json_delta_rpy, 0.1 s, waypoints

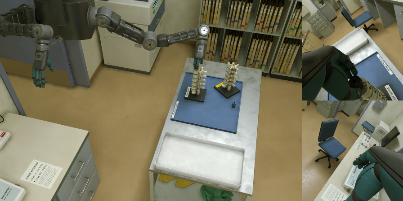R 591 72 589, 3 2 -100, 99 -11 3, 96, tips 15 -12 123, 21 106 124, 4 106 125, -13 107 122. L 75 836 291, 0 0 -100, -99 14 0, 30, tips 16 -24 124, 24 -69 125, 7 -70 125, -10 -42 56. Base. Camera 1668 710 1604, -68 -8 -72, -9 100 -2

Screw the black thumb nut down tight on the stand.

{"right": {"position": {"x": 0.5, "y": -0.1, "z": 0.1}, "thumb": {"thumb_x": -0.1, "thumb_y": 0.0, "thumb_z": 0.0}}, "left": {"position": {"x": 2.2, "y": -1.8, "z": 0.0}, "rotation": {"roll": -0.4, "pitch": 0.3, "yaw": 50.5}, "thumb": {"thumb_x": -1.0, "thumb_y": 1.1, "thumb_z": 0.0}, "index": {"index_x": -1.0, "index_y": -1.2, "index_z": 0.0}, "middle": {"middle_x": 0.0, "middle_y": -0.3, "middle_z": 0.0}, "ring": {"ring_x": 0.0, "ring_y": 2.4, "ring_z": 7.6}}, "base": {"forward": -0.8, "left": 0.0, "turn_left": 0.0}}
